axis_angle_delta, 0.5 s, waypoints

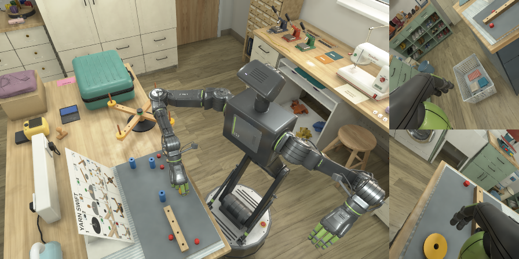R 419 -77 66, -1 -1 -100, 42 91 -1, 64, tips 15 7 125, 24 86 126, 7 86 126, -10 40 66, -21 39 59. L 201 475 205, 0 1 -100, -98 17 0, 96, tips 15 12 123, 21 -106 124, 4 -106 125, -13 -107 122, -28 -104 102. Base. Camera 814 460 1150, -46 -52 -72, -75 66 0

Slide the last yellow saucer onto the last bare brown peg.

right position: -0.8 -0.1 -4.3; rotation: 0.11 0.07 0.99 4.8; gripper: 6.4; thumb: 0.0 0.0 0.0; index: 0.0 0.0 0.0; middle: 0.0 0.1 0.0; ring: 0.0 0.1 -0.1; little: 0.0 0.0 0.0
left position: 0.0 0.0 0.0; rotation: 0.38 -0.92 0.07 0.1
base: 0.0 0.0 0.0
